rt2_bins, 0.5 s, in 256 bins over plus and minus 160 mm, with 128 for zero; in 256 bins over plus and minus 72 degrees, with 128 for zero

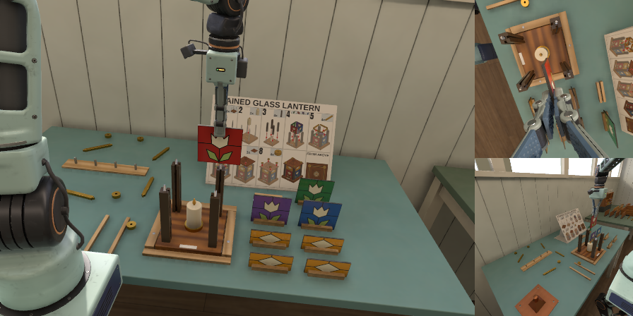R 373 -255 317, 1 -1 -100, 100 0 1, 3. Base. Camera -325 -319 657, 86 2 -51, 7 -99 8

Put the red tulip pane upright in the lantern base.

0 108 149 124 128 128 128 255 128 128 128
